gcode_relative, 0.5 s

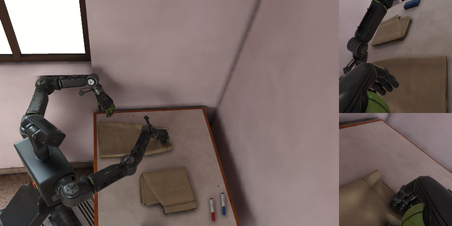R 726 -85 20, 9 11 -99, 93 -37 5, 27, tips 15 25 125, 21 66 126, 4 68 125, -13 67 122, -27 69 109. L 468 185 201, 0 -1 -100, -16 99 -1, 55, tips 15 -12 125, 21 -81 126, 4 -82 125, -12 -82 122, -28 -84 109. Base. Camera -119 -854 1673, 48 42 -77, 76 -64 13

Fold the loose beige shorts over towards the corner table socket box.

T1 G91 G1 X-4.8 Y2.4 Z0.4 A0.2 B0.1 C-0.5 S0.8
T1 M100 (thumb) -0.4 7.5 -0.5
T1 M100 (index) 0.1 -9.6 -0.4
T1 M100 (middle) 0.1 -7.6 -0.6
T1 M100 (ring) -0.1 -8.2 -0.6
T1 M100 (little) -0.2 -8.5 0.0
T2 G91 G1 X0.0 Y0.0 Z0.0 A0.0 B0.0 C0.0 S54.6
